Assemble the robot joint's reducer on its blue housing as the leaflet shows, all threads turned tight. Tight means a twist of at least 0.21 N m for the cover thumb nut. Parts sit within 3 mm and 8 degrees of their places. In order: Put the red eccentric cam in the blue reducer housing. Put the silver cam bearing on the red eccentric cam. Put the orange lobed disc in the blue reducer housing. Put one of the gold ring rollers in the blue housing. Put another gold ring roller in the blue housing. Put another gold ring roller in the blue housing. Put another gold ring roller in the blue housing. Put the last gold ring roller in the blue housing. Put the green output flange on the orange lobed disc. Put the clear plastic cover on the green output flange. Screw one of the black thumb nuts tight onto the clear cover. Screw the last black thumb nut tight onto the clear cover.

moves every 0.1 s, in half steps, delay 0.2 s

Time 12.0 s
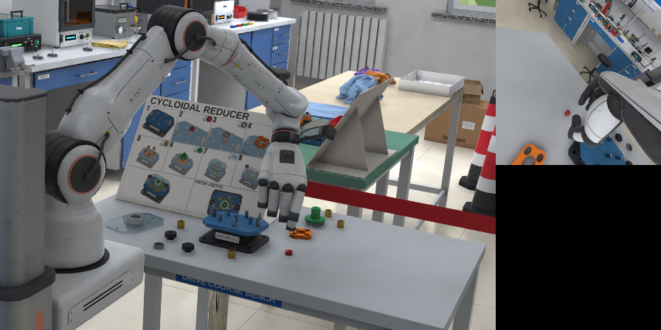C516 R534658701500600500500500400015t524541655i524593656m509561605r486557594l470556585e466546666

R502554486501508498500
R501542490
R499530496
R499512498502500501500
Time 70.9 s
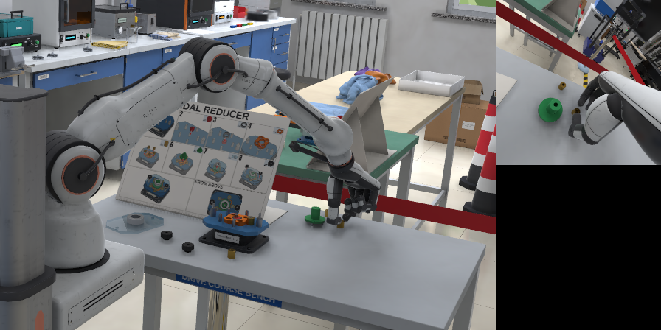C516 R572670751500600500562500578008t524545655i525588657m509562605r486557594l470556584e482561665

Rt500504500i501495500
Rt500504500i500495500
Rt500499500i500494500
Rt500501499i500498499r500500499
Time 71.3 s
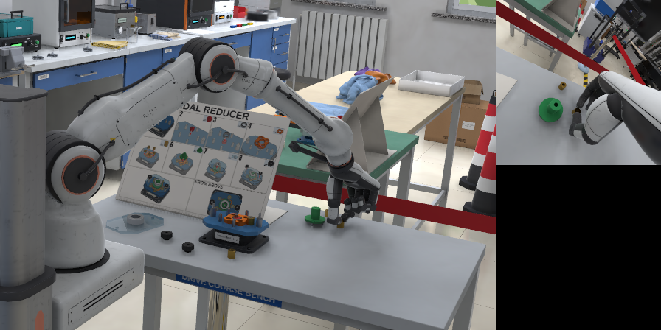C516 R572670751500600500562500578003t524547655i526582657m509562605r486557594l470556584e482561665

Rt501503498i501497497m500500497r500500497l501500498
Rm500499495r500500496l501500496
R497496497500502500500t500505498i500496498r500500496
R487482494500504500500t500505499m500500495r500500496l501501496
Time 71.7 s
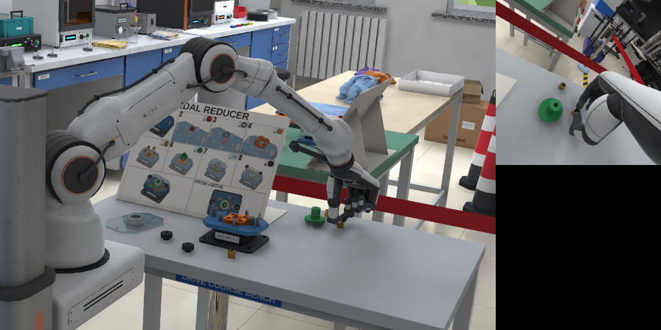C516 R572670751500600500562500578002t524548654i526580657m509562605r486557593l470556584e482561665

R474464488500506500500t500504499i500497499m500500495r500500496l501501496
R450458477501510498500r500501496l500501497
R431464466498516499500t500504498i501496498m500501496r500501497l500501497
R418470460498520501500t500505498i501495498m500501497r499501497
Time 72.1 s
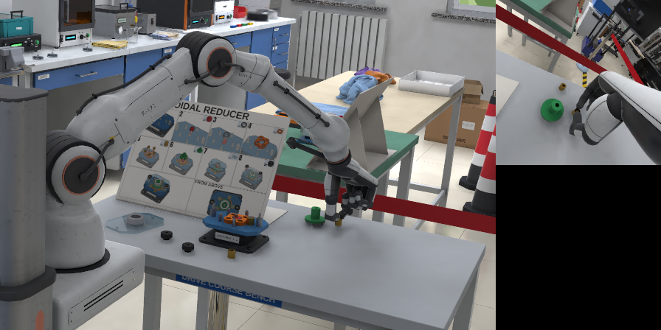C516 R570667750500600500564500577001t524548655i526580657m509561598r486557588l470556579e480556663

R416472459498520501500t500506498m500501496r499501497l500501497
R416474459498518501500t501507497i501494497m500501496r499501497l500501497
R421476463498518501500r500501497
R425478464496518501500m500501497r500502497l500501498
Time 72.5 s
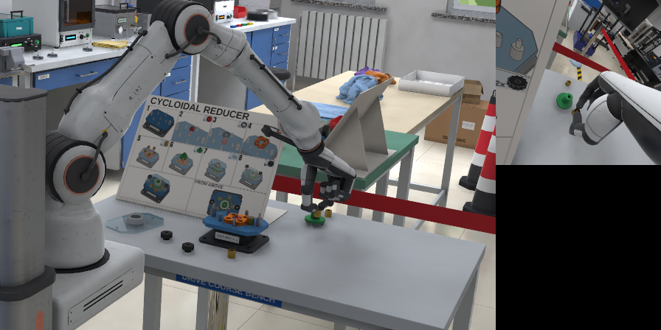C516 R553660742500600501574499567002t524548655i526580657m509562593r486558584l470558575e466540658

R427478465496518501500
R425478464498518501500
R418478460498520501500
R412476458496520501500
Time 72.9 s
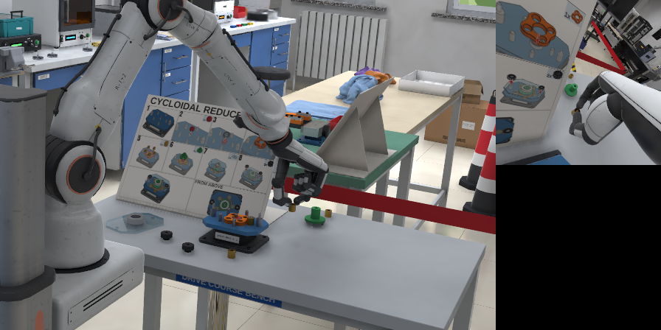C516 R537655734501600501583499556002t525548655i526580657m509564589r486560580l469559573e454529651

R416480459496520501500
R426488462498518501500
R446500472498514501500
R467510484497508503500
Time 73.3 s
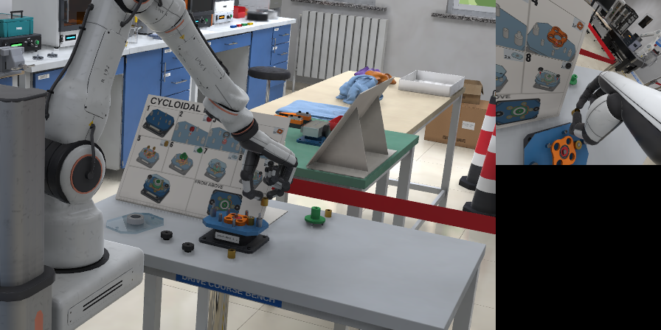C516 R519650726501600501590498543002t525548655i526580657m509564589r486560580l469559572e440522642

R484512491
hold
R501500498t500506497i501494497r500501499
Rt500504498i501496498r500501500
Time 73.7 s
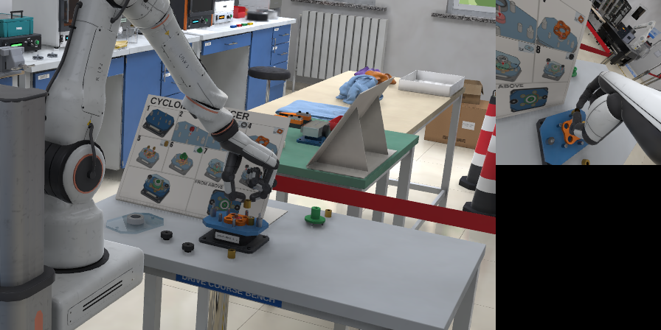C516 R510651721500600500593499537002t525548655i526580657m509564589r486560580l469559572e436520639

Rt500503498i501497498m500500502r500500501l501499502
Rm500499504r500499503l501499503
Rm500499504r500499503
Ri500497499m500499503l501499502
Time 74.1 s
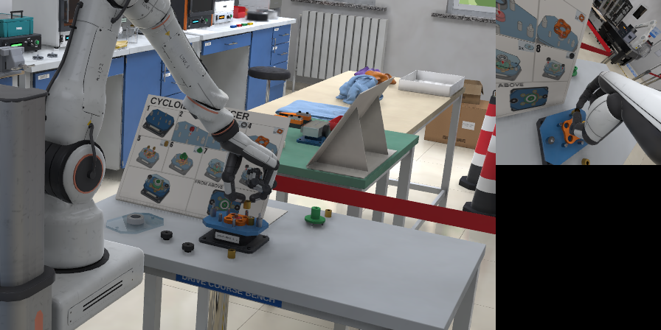C516 R510651721500600500593500537002t525548655i526580657m509564589r486561580l469559572e436520640

hold
R501500498
R501504498t500503499m500500501r500499501l500500501
R501504498
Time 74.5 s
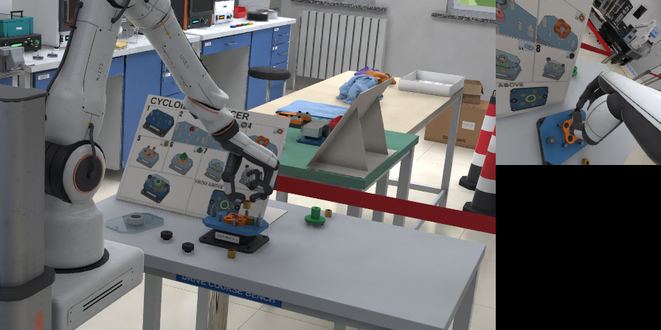C516 R510651721500600500593500537002t524548654i526580657m509562594r486560583l470557576e436520640

R501504498
R501506498
R498510499
R498512499
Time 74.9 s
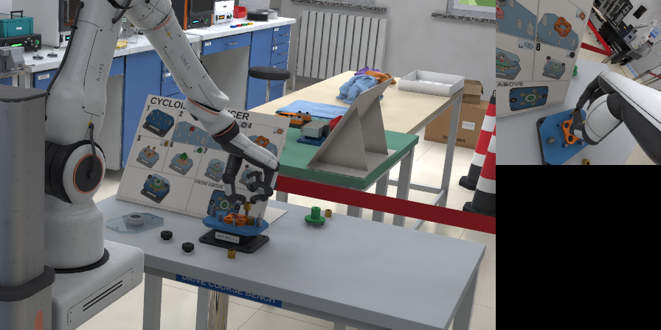C516 R510652721500600500593500537001t524548654i526580657m509562594r486559584l469557576e437521640

R499514498
R501516498
R501516498
R500510500
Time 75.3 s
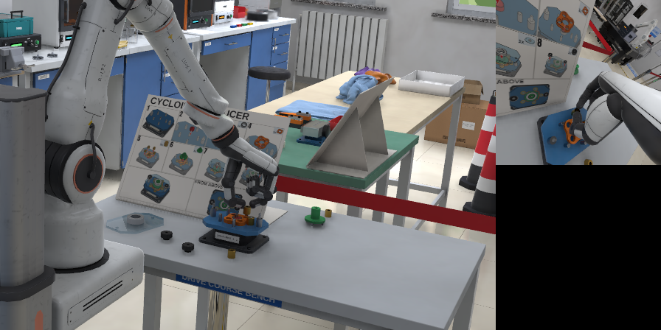C516 R510655721500600500593500537001t524549654i526581657m509562594r486559584l469557576e438521642

R499504498
R499502498i501496498
Rt500505498m500501499r499501499l501501499
Ri501495498m500501498r499501497l501501498
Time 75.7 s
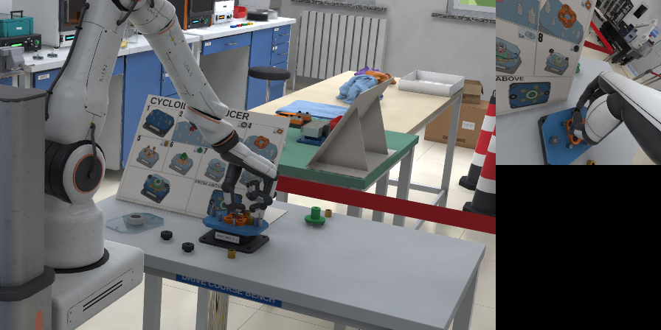C516 R510658721500600500593500537001t524548655i526580657m509562594r486559584l469557576e439522643

Rt501506498i501494498m500501497l500501497
Rm500501497r500501497
Rt501507497i501494497m500501497l500501498
Rr500501498
hold
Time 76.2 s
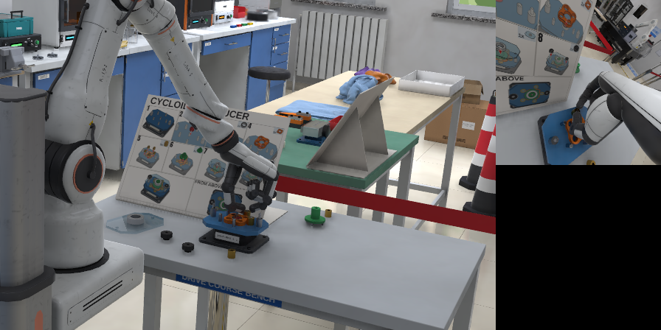C516 R510658721500600500593500537002t524548655i526580657m509563591r485560581l469559574e439522643

Rt501505498i501495498
R498500499t500502499i500498499
R498498499t500499500i500501500r500500501
hold
Rt500497500i500502500
R501498498t500497500i500503500
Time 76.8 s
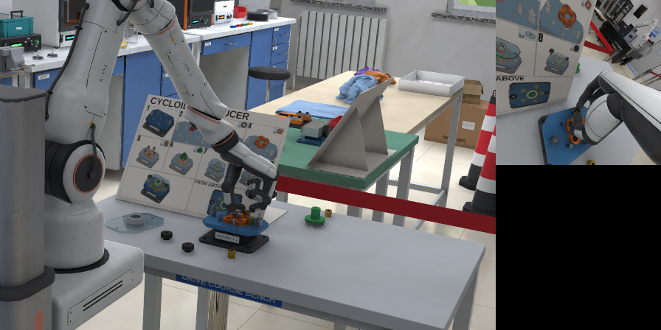C516 R510658721500600500593500537003t524548655i526580657m509564589r486560580l469559572e439522643

Rt500495500i499507500m500499503r500499502l500499502
Rt500495500i499508500m500499508r500497505
Rt500498500m500497511r500496506l501497507
Rm500499510r500498508l501499504
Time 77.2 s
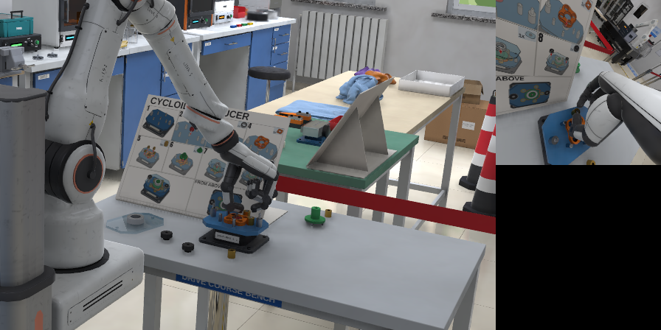C516 R510658721500600500593500537009t524544654i525586657m509563591r486560582l468559574e439522643

Rm500500507l501498507
R499494498i499501500m500501504r500501505l501499506
R499470498t500495500i499505500m500500503r500500503l501498504
R498444493500504500500r500500503l501500502
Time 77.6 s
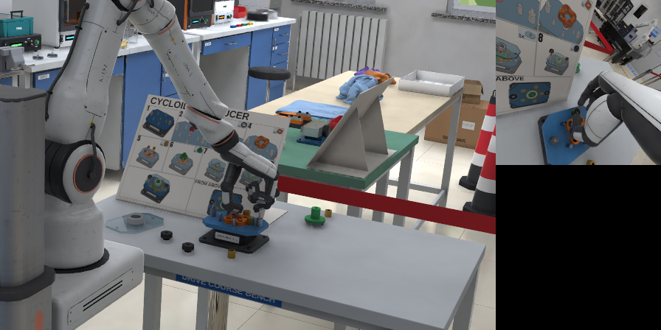C516 R510658721500600500593500537012t524543654i525590657m509562603r486557590l469556581e439522643

R494434477500514500500
R488446461500526500500l500500501
R485476450500532500500
R484508446498534499500
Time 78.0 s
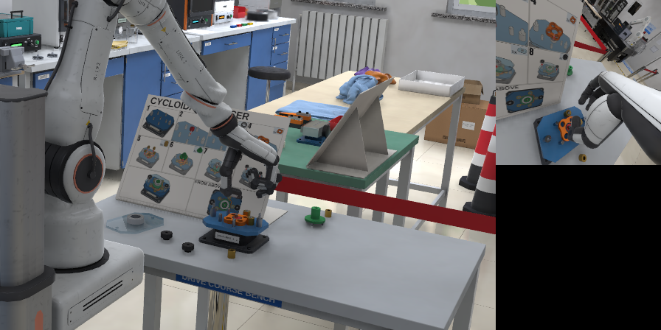C516 R510646718500600500596500529019t524538654i524595657m509562605r486557594l470556584e434519637

R485526444498536501500
R485530444498538501500
R485530444498538499500
R485530442498536499500
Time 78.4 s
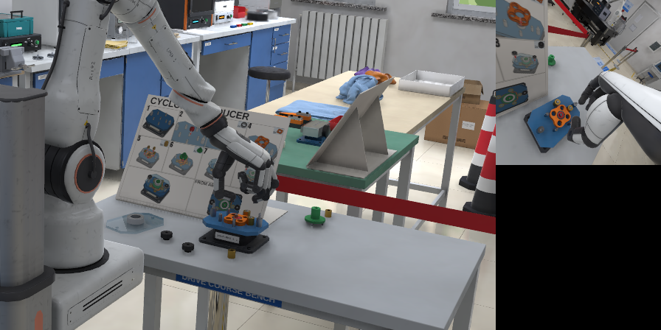C516 R507647708500600501600500507020t524537654i524595657m509562605r486557594l469555585e430518632

R485532442498536501500
R485536444499536502500
R487548452498532499500
R490558462498524499500
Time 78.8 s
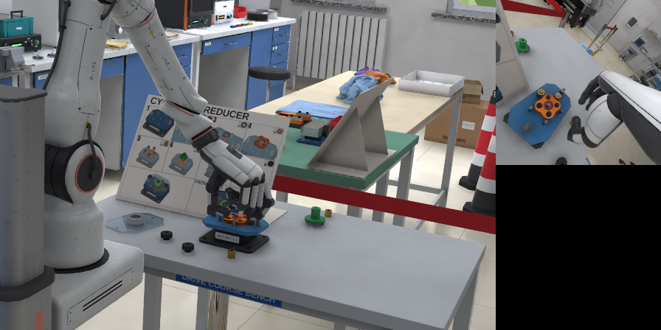C516 R504653696500600501598500479020t524537654i524595657m509562605r486557594l469555585e431518634

R494554477498516499500
R499540489
R499520498
R499506498
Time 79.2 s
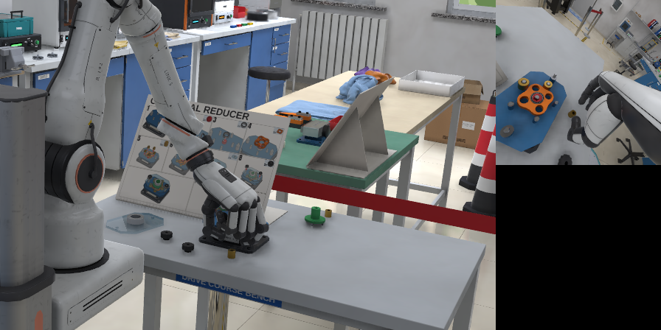C516 R502665688500600501592500460020t524537654i524595657m509562605r486557594l469555585e435520640

hold
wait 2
R502510499t501506500i501495500
R502518499
R502514499t500505500i500495500
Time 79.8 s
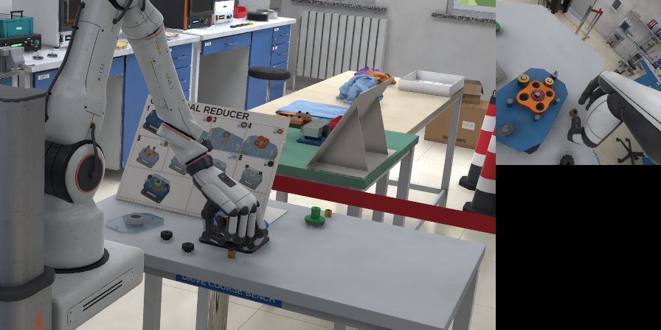C516 R501668687501600500592499460020t524537654i524595657m509562605r486557594l469555585e436521643

Ri500495500
Ri500495500
R498498499t500501500i501494500
Rt500503500i501494500
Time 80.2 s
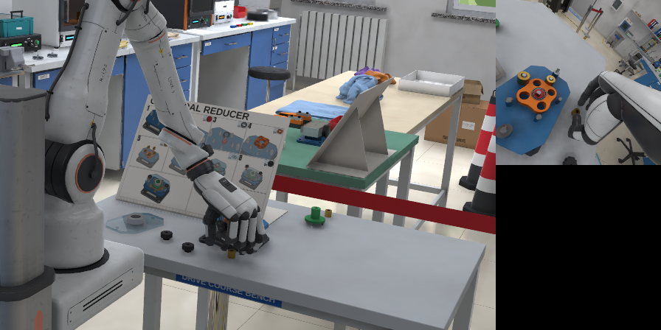C516 R502670687500600500592500460011t524543655i525590657m509562605r486557594l469555585e438522645

Rt500504500i501494500
Rt500504500i501494500
Rt500504500i500494500
Rt500504500i500494500
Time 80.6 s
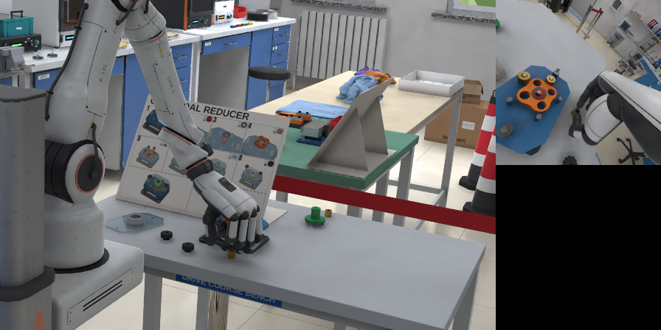C516 R502670687501600500592500460006t524545655i526583657m509562605r486557594l469555585e438522645

Rt500501499i500498498
Rt501504497i501496496m500500497r500501497l501501497
Rt501506496i501495495m500499495r500500496l501501496
Rt501506497i501495497r500500496
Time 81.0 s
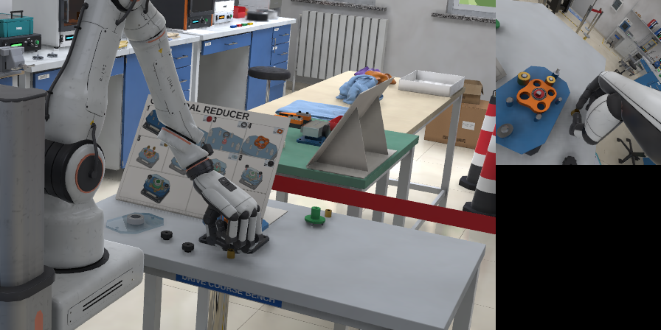C516 R502670687501600500592500460001t524547656i526579658m509562605r486557594l469555585e437522645

Rt501507498i501493498m500500495r500500496l501501496
R500482500m500500495r500500496
R499452502r500501496l501501497
R500426515500494500500t500507497m500500496r500501496l500501497
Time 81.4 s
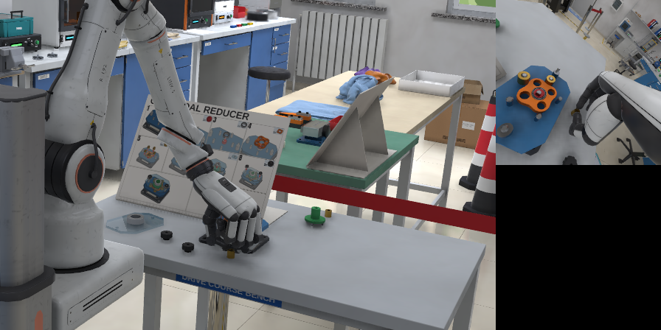C516 R502670687501600500592500460001t524547655i526579657m509561600r486557589l470556580e438522645

R500412535499484502500i501494496m500500496r500501496l500501497
R501424554499476502500
R502452567499470502500m500501496r499501496l500501497
R501482561499472502500
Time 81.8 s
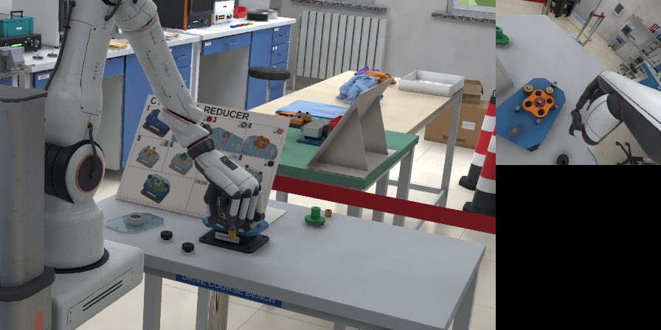C516 R502656691501600500594499465001t524547655i526579658m510561594r486558584l470558576e431519635

R501504540500482500500
R500512521502490501500m500502498r500502499
hold
hold
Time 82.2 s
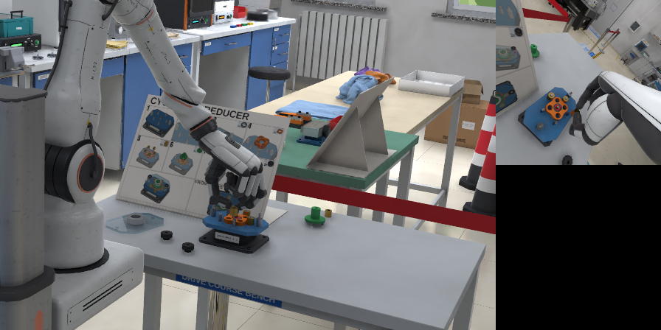C516 R502650703500600499599500483002t524547655i526579657m510562590r486559580l469559573e431519636

hold
hold
hold
R502500499
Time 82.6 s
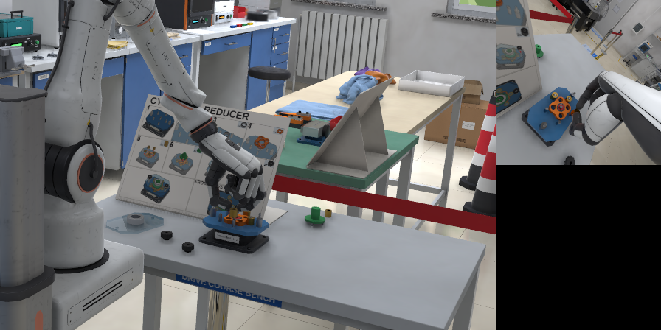C516 R502651704500600500599500485003t524547655i526579657m510564589r486560580l469559573e431519636

R503502497
R503504497
R501506498
R501508498
R501508498
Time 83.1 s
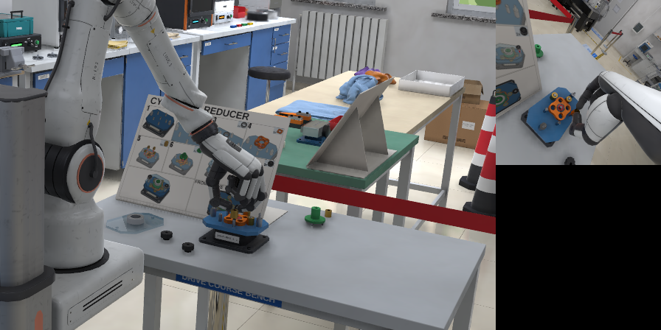C516 R503652704500600500599500485003t524547655i526579657m510564589r486560580l469559573e432519637

R501512498
R498516499
R498516499
R501514498i501495498r499501499l500500499
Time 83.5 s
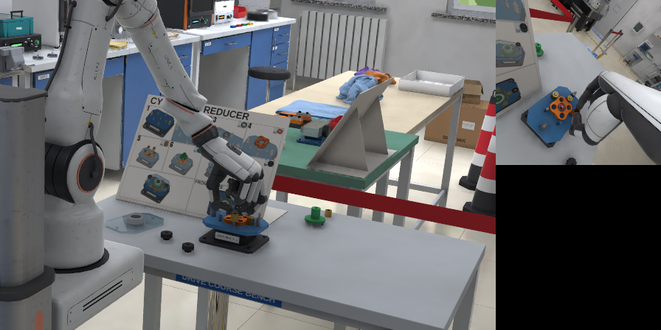C516 R503654704500600500599500485003t524547655i526579657m510564589r486560580l469559573e432519638

R501510498t501505498i501497499m500500501
R499506498t501504498m500499503r500500501l501499501
Rm500499504r500499503l501499503
Rt500505497i500496498
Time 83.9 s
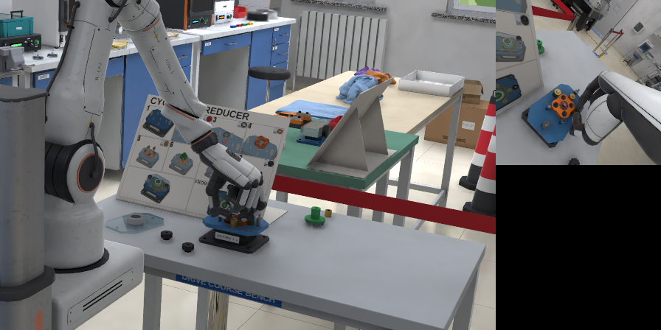C516 R503658704500600500599500485003t524547655i526579657m510564589r485561579l469559572e434520640

Rm500500501r500500501l500500501
Rt500506497i500495498m500500498r500501498l500501499
Rt501507497i501495498l500501498
Ri501494498m500501498r500501498
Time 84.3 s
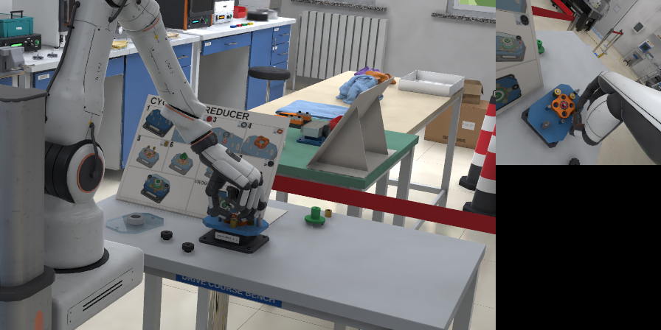C516 R503658704500600500599500485002t524547655i526579657m510563592r486560582l469558575e434520640

Rm500501498
Rt501508497r500501499l501500499
Rt501506497i501496498
R501500498t500502499i500498499m500500501l500501500
R501498498t500499500i500501500r500499500l500500501
Rt500498500
Rt500497500i500503500
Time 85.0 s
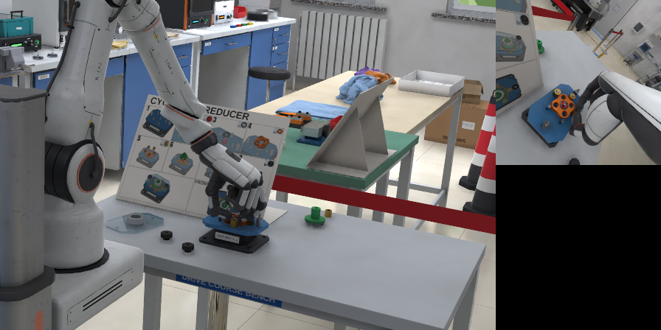C516 R503658704500600500599500485003t524547655i526579657m510564589r486561580l469559572e434520640

Rt500495500i499508500m500499504r500499502l500499502
Rt500494500i499510500m500498509r500496505
Rt500497500i499508500m499498511r500498509l502496505
Rt500501500m499499509r500500506l501499504
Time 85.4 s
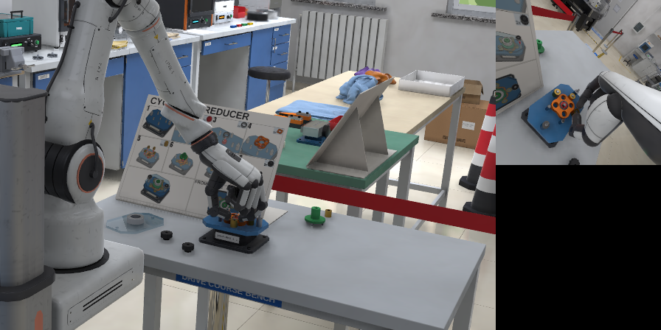C516 R503658704500600500599500485008t524544655i526583657m510564591r486560581l468559573e434520640

Rt500502500m499500506r500500504l502497505
Rr500500503l501498504
R498494499t500499500i500502500m500500502l501498504
R491478502500498500500t500495500i499505500r499500503
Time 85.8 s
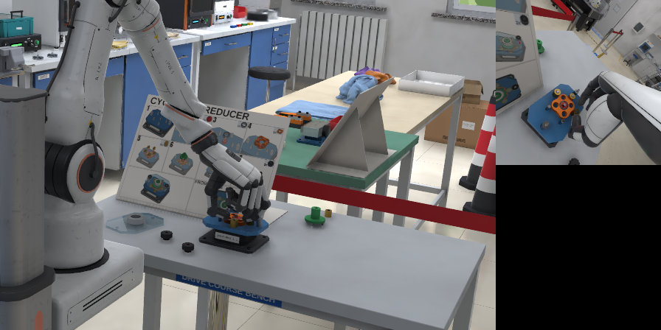C516 R503658704500600500599500485012t524542655i525591657m509562603r486558589l469556579e434520640

R482462505500496500500m500500501r499500503l500501502
R459466511500490500500
R436480521500484500500l500501501
R410498530500478500500i500500499l500501501
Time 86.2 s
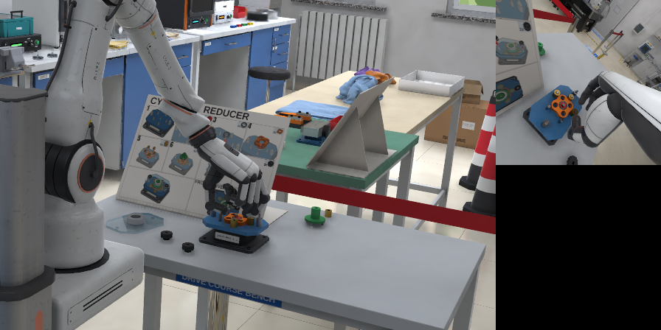C516 R502654705500600500599500486017t524540655i524594657m509562605r486557592l470554583e431519637

R392510536499474502500
R383514539499472502500
R383516539499472502500
R385516538501472504500
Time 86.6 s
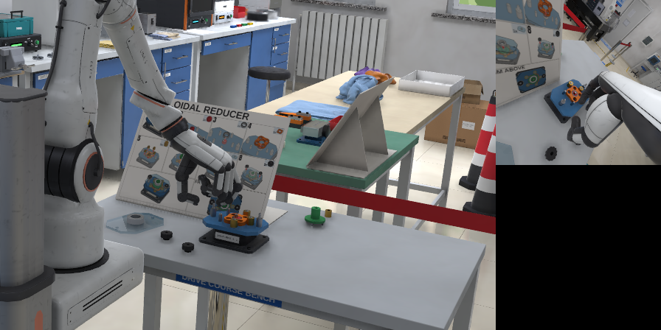C516 R483652711501600500600499502020t524537655i524596656m509562605r485558594l469555584e426518633

R381516539501470504500
R383516539501472504500
R383516539501472504500
R385516540501472504500
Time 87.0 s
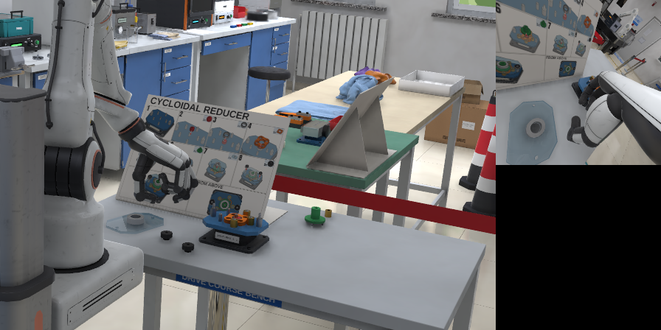C516 R457655720502600500597498523020t524537655i524596656m509562605r485558594l469556584e422518635

R385516540500470506500
R385516538498472506500
R390518535499474504500
R410524530501478504500
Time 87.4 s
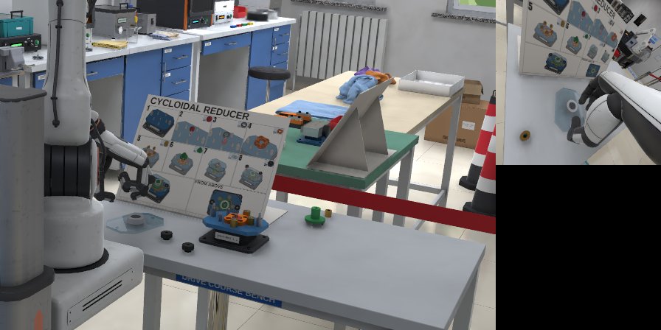C516 R434658728502600500592498540020t524537655i524596656m509562605r485558594l469556584e416519640

R431530524501482504500
R458532515501488504500
R482528505501494504500
R494516500
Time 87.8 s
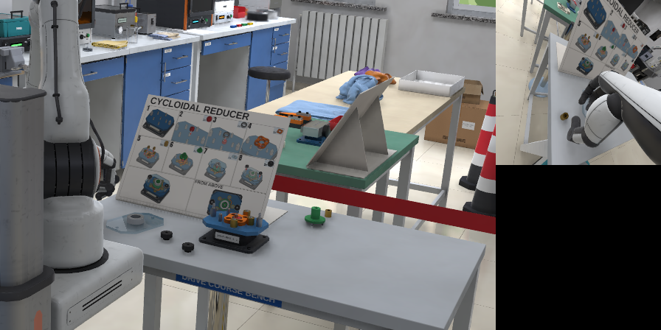C516 R412663735502600500583499556020t524537655i524596656m509562605r485558594l469556584e409522648

hold
hold
hold
R502500499
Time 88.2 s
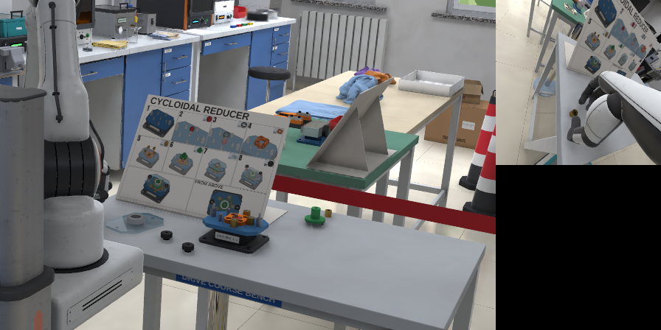C516 R408668736501600499581500559020t524537655i524596656m509562605r485558594l469556584e408524651

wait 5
R502498499
hold
R502498499
hold
hold
R502510499t500505500i500495500
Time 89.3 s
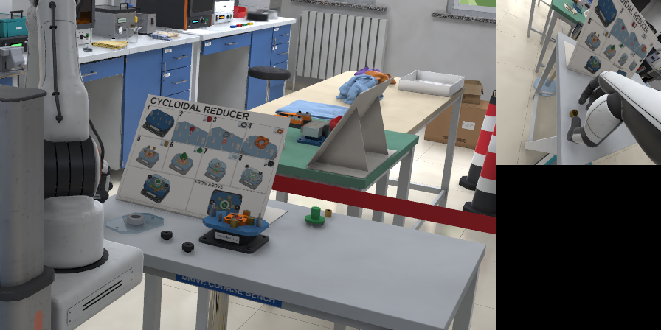C516 R408668736500600500581500559020t524537655i524596656m509562605r485558594l469556584e408524651

R501520498
R501516498
Rt500502500i500495500
Ri501495500
Rt500501500i501495500
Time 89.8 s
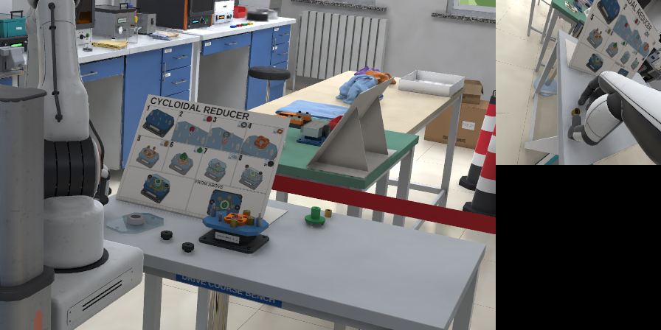C516 R408671736500600499581500559014t524542655i524592656m509561605r485558594l469556584e407525654

Rt500503500i501495500
Rt500503500i500495500
Rt500504500i500495500
Rt500504500i500495500
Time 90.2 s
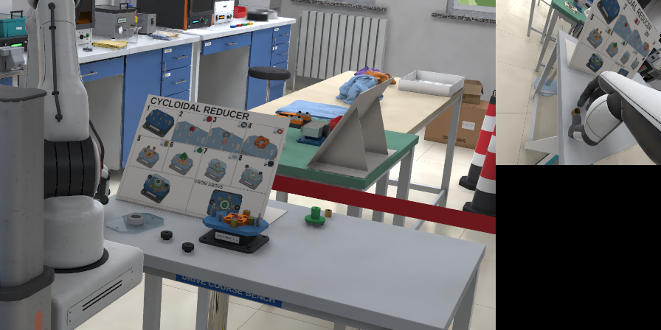C516 R408671736500600500581500559009t524544655i525587657m509561605r485558594l469556584e407525653

Rt500504500i501495500
Rt500504500i501495500
Rt500500499i500498499
Rt500502498i500497497m500500498r500500498l501500498
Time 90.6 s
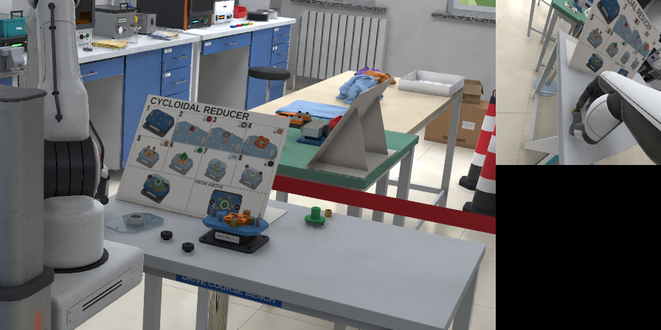C516 R408671736500600500581500559002t524548655i526581657m509561605r485558594l469556584e407525653

R503498497m500500496r500500496l501501496
R514482496t501504498i501496498m500500495r500500496
R529468492t501505498m500500495r500500496l501501496
R554464484t501506498i501496499m500500495r500500496l500501497
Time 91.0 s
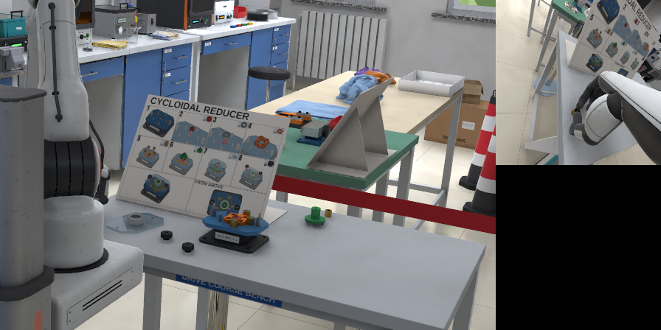C516 R408670736500600499581500559002t524548654i526580656m509562602r486558591l470556582e407525653

R577470476i501495498m500500496r500501496l500501497
R598472470t501506498i501494498m500500496r500501496l500501497
R609474467t501507498i501493497m500500496r500501496l501501497
R616474466m500500496r500501496l500501497
